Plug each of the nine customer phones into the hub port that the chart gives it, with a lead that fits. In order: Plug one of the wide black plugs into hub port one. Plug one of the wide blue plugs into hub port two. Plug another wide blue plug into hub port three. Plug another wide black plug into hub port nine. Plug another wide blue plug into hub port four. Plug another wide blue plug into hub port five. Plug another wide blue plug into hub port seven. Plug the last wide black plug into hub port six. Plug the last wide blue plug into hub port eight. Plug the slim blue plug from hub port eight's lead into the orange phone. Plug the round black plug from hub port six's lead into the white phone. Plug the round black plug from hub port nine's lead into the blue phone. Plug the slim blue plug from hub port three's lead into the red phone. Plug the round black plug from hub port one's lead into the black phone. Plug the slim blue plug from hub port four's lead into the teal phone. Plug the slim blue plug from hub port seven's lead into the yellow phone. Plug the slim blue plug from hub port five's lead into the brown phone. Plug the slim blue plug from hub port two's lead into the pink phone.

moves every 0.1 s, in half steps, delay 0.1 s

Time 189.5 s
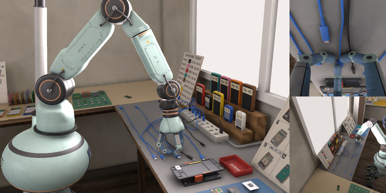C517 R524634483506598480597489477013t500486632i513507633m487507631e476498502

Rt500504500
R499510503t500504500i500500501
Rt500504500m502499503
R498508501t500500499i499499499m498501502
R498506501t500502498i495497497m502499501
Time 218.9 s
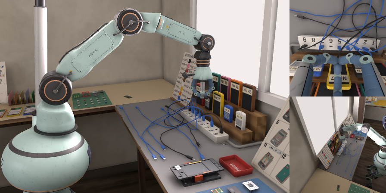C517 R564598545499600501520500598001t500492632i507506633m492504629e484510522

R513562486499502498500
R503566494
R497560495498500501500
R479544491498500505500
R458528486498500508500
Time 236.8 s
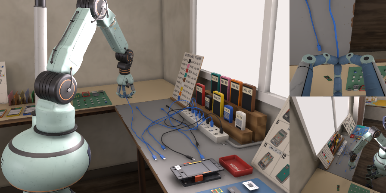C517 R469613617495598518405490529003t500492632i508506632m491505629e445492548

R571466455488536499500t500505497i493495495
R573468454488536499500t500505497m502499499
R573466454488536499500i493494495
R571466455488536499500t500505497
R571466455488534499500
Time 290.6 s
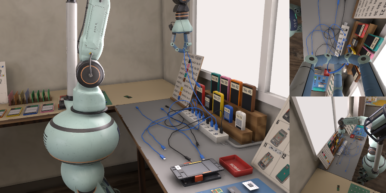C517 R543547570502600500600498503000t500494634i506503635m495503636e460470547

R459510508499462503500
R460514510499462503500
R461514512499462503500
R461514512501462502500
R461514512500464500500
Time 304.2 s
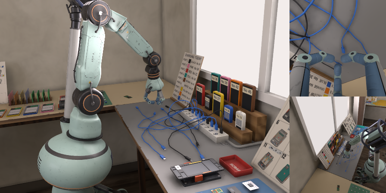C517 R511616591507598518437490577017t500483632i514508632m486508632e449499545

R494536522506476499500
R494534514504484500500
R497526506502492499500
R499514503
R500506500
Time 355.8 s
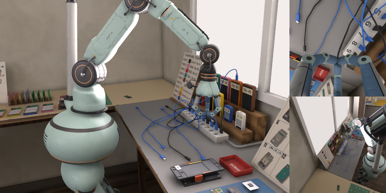C517 R560604507497600498596504529002t500490633i504505634m491505630e496488529

R514484501507466505500
R514484501508464507500
R514484501507464508500
R514484501504464507500
R514486501502464508500
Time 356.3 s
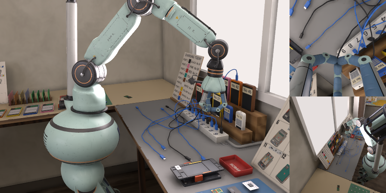C517 R564599508491600503580506560002t500490633i504505634m491505630e499491528

R517486502502464508500
R517486502502464508500
R517486502500464509500
R517486502500464509500
R517486502500464509500
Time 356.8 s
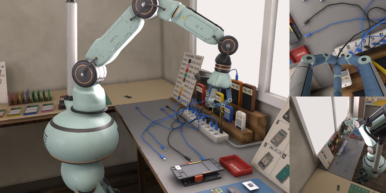C517 R568595508482598500554510584002t500490633i504505634m491505630e504495528

R520490503500466509500
R528494505500468509500
R541510508501476506500
R550524509500484504500
R547536511499492503500
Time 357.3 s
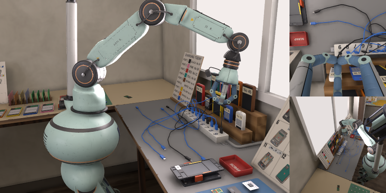C517 R575594509476597494525512596002t500490632i504505634m491505630e510503529

R535540511t500505497i493494494m502499499
R527530508500500496500i493493494m503499499
R523512506502500492500t500504498i494494495m501499500
R522496506505500484500
R519486506506500478500m502499499
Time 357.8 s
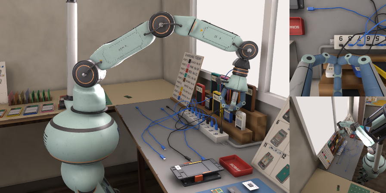C517 R585602512477597493521512597002t500490633i504505634m491505630e518514530

R517482507507500476500t500505497
R519486506508500473500t500503498i496495496m500501500
R519490506508500468500
R519494506510498467500
R516494505512498467500t500504498m501500500
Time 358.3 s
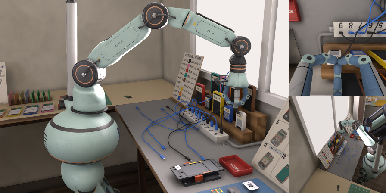C517 R591598514501600500523500597002t500490633i504505634m490506630e511503530

R516496505512500467500
R516498505509500470500i496494495
R516500505507500476500i496495496
R508498502505500484500t500503498i495495496m502499499
R500496500m503499499
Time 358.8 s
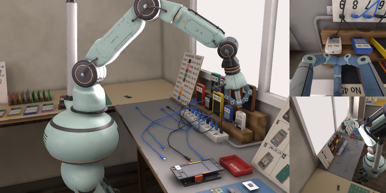C517 R596597515528595509520485597000t500492632i503504633m490506631e504496529

R492492498500500500500t500504497i494495495m504498498
R486486496497500506500t500505497i494494494
R489474497497500511500i493494494m505498497
R497466499496500514500t500503498i495495495m503499498
R505472502496500514500t500501499i498497497m501500500
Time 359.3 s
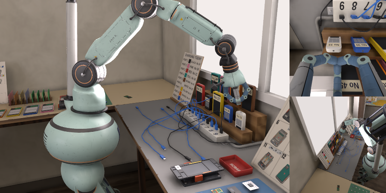C517 R594593515527596508520486597000t500493632i503503633m490505631e502494529

R510484501497500511500
R507494501t500501499i498498498
Rt500501499
hold
hold
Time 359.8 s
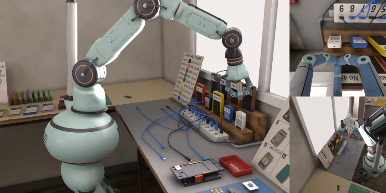C517 R596589515520598506521490597000t500492632i503504633m490505631e504496530

R495504491501506502500t500501499
R489508479501510502500t500499499i501500498m500501500
R479514461504518503500t500495500i506503499m498502501
R471518445504526503500t500493501i509505500m497502502
R469524437504530503500i508504501
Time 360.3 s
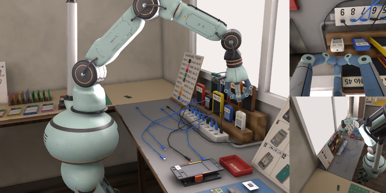C517 R593591510519598506529489595003t500490631i505505632m490506631e504495528

R472530440506530503500
R479542452506532503500
R489554467504532503500i501500500
R499566485504530503500t500501500i500499500
R506576499505528502500
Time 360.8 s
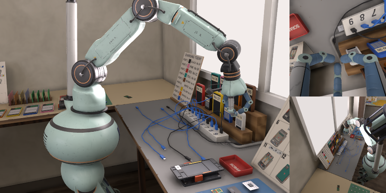C517 R587601496518598505556485582014t500484633i513508633m487507633e504498521

R509574504505522502500
R508568502503516501500
R504552500500510500500
R500532500
R500514500
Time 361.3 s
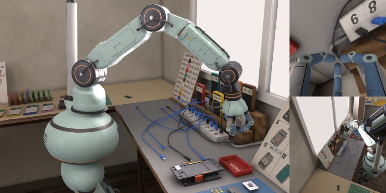C517 R588620496518598505571484569013t500485633i513508633m487507633e512507518

R500504500
hold
hold
R500508500
R499516498499498498500
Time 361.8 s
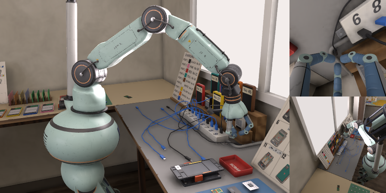C517 R588622496518598505571484569013t500485633i513508633m487507633e512508518

R501522497498496496500
R501526497498496496500
R499526498498498496500
R502522499
R500518500
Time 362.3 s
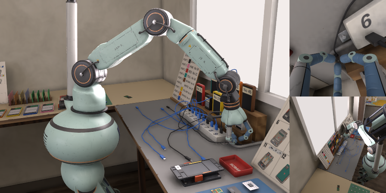C517 R588629495520598504569483571013t500485633i513508633m487507633e514511518

R500516500
R500512500
R500508500
hold
hold
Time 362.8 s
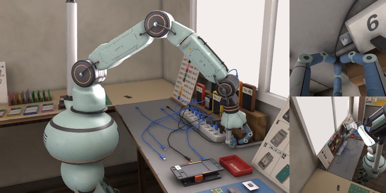C517 R588631495521598504569483571013t500486631i513508633m487507633e515513517

R501508502t500503502i496497500m505497500
R501510502
Ri495497500
Rt500497501i495497500m505497500
Ri499500499m505497499
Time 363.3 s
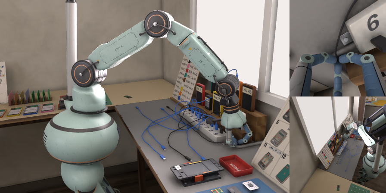C517 R588631495521598504569483571007t500488632i510506634m490506633e515513517

R501512502
R500510500m505498500
R498508501m505498500
hold
R496508502t500500501i497499498m502499499
R496506502t500503499i494497496m505497497
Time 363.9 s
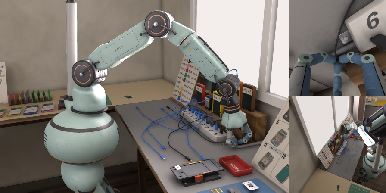C517 R589631495521598504569483571007t500486632i510506633m492504633e515513517

Rt500505497i491495493m508496494
R498500501t500505497i490494493m509495494
R498492501t500506497m506497497
R497482499t500504498i492494494
R495474498t500502499i495495496m501501500
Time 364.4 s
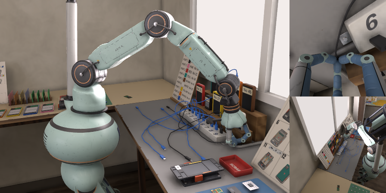C517 R588631495520598504569483571001t500488631i509506633m497501629e514512517

R492468498i496496497m501501500
R489464497
R489466497t500499501i501500500m502500502
R492470498
R495484498m503500502
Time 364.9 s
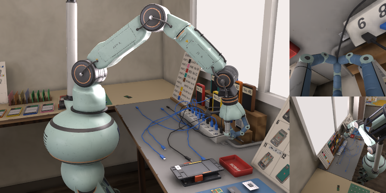C517 R586622494521598504569483571001t500488632i508505632m496501630e510506518

Rt500502500i497499499m500501500
Rt500505498i493496496m504499497
Rt500505500i495497500m500501500
Rt500505500
Rt500505500i495497500
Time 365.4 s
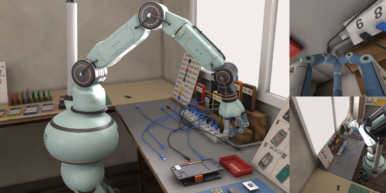C517 R586620494521598504569483571000t500489633i508505633m496502632e509505518

Rt500502499i497499498
Rt500503497i495497496m504497497
Rt500503497i494497495
hold
hold
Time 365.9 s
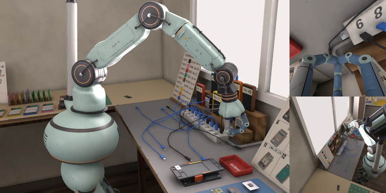C517 R586620494521598504569483571000t500491633i507504634m495503633e509505518

Ri495498497
hold
Ri496498497m503498498
hold
hold
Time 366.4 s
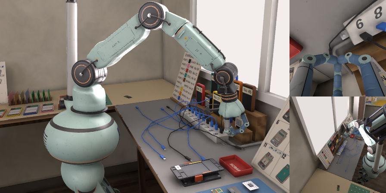C517 R586620494521598504569483571000t500491633i507503634m495503633e509505518

hold
hold
hold
Rm502497498
Rt500502498i497498497
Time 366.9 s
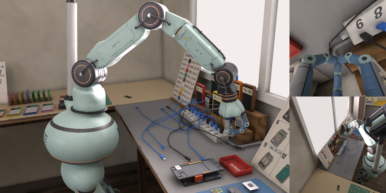C517 R586620494521598504569483571000t500491633i507503634m495503633e509505518

hold
hold
Ri497498497m502498498
hold
hold
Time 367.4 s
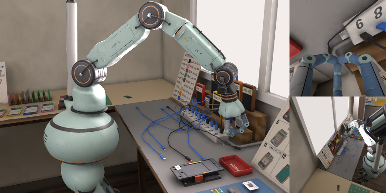C517 R586620494521598504569483571000t500491633i508503633m495502632e509505518

hold
hold
Rm502499498
Rt500502498
hold
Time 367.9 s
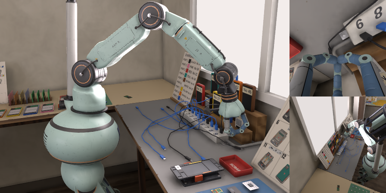C517 R585620494521598504569483571000t500491633i508503633m495503632e509505518

hold
hold
R498510496496496502500t500501499i498499498m501499499
R495520491495490503500t500498500i502501499m497501500
R493530488493488504500t500494500i506503499m492504500
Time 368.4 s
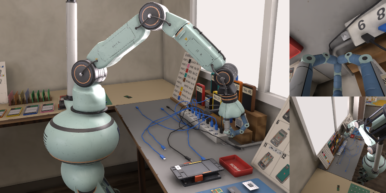C517 R585621494520598503567484573000t500490632i508503633m495503632e510505518

R491538484491486505500t500494500i507504500m490505501
R492540486491488505500m493504501
R493536488493490504500i502502501m497502501
R496532493496494502500i500501500
R499526498t500501500m501500500
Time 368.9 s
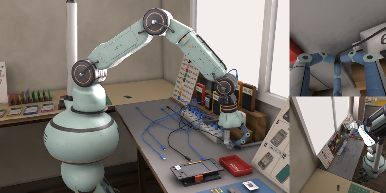C517 R583631490516599498559492580016t500484632i514507633m486508633e513511517

R500518500i499500500
R500512500
R498512501m501500502
Ri499500500m501500503
Rm501500504
hold
Rm500501505
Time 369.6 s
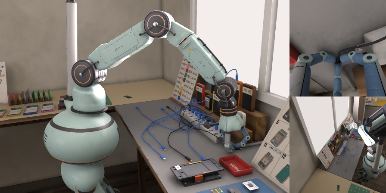C517 R584633490517599498559492580012t500485633i513507633m488506630e514513516

Rm499502506
Rt500503500i497498500m500501505
Rt500505500i496498500m502499503
Rt500505500i495498500
Rt500505500i495498500m502499503
Rt500502500i500500499
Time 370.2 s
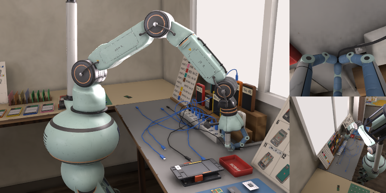C517 R584633490517599498559492580004t500490633i509506633m492505629e514513516

Rt500499500i501500499m501499503
Rt500501499i497497498m498501503
Rt500504498i494496497m499500502
Rt500506497i491495495m502499500
Rt500506496i492495494m503498500
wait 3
R498506501
hold
R498504501
hold
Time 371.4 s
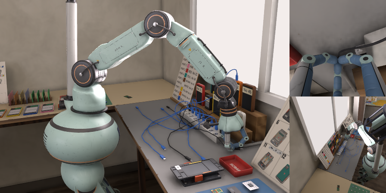C517 R583634490516599498559492580001t500491633i508506633m494504628e514513516

R494504497501506502500
R485504492501514502500
R476504490500522500500
R470502487500528500500
R466502484501532502500
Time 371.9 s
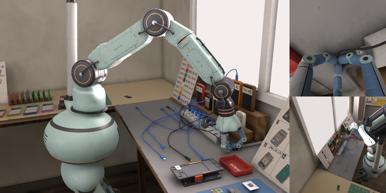C517 R580634488516599496568492573001t500491633i508505633m494504628e513511516

R466502484499532503500
R468502483498530501500
R469502485500530500500
R467502486501532502500
R466502484501532502500
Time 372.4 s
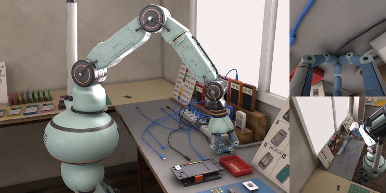C517 R571634484514599492586492550001t500491633i508505633m494504628e510508515

R472502486500526500500
R478502489500522500500
R487502493501514502500
hold
hold
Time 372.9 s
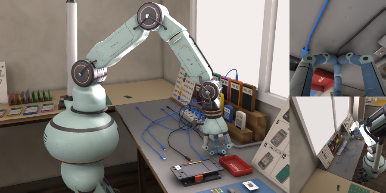C517 R566634481512599490594492532001t500491633i508505633m494504628e508505514

R500498500t500505497i493495495
R499494498t500502499i497498498m501499500
Rt500499500i501500500m499500500
R500498500t500497500i503502500m498502500
R501496502t500495500i505503500m496503500
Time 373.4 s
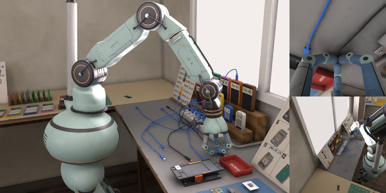C517 R566633481512599490594492532002t500490633i508505634m493504629e508505514

R501490502t500493500i506503500m495503502
R500482500497502499500t500495499i504502499m495502502
R501474497496506497500m496502502
R504472495495508496500m497501502
R504474495494510494500m498501502
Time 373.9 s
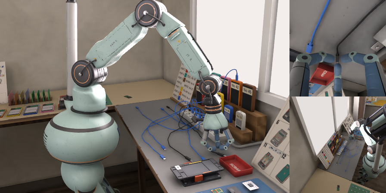C517 R566628480513598488595491530016t500483632i514509633m487507631e507502515

R504480495495508496500
R503488496496506497500
R503494496496504497500
R502498499499502498500
hold
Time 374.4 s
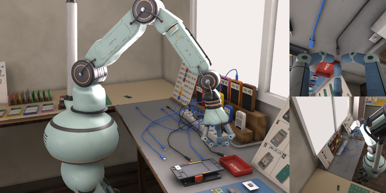C517 R567624479516597483596489524017t500483632i514509633m486508632e504499517

hold
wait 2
R496516505500496500500
R494534510500492500500
R498540508500492500500
R498538505500494500500
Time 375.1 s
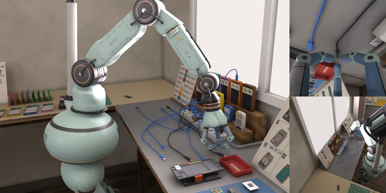C517 R566628480516597484596489527017t500483632i514509633m486508632e506501516

R499530503
R498518501
R498510501
hold
Rm499501503
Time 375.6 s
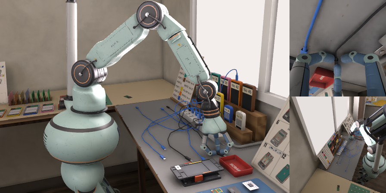C517 R566634481517597484595488530017t500483632i514509633m486507630e508504515

Rm499502504
Rt500505500i496497500m502500503
R498510501
R498512501i496497500m502499502
Rt500499500i496497500m502499502
R496512502i496498500
Ri495498500
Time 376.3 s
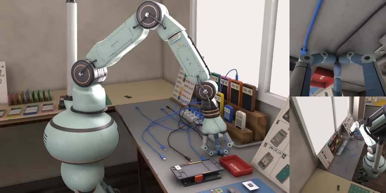C517 R567634481517597484595488530010t500486633i510505633m487507630e508504515

R496510502i495498500m498502503
R496508502t500502499i498499498m500501501
Rt500504498i497498496m503499500
R498506501
R498504501
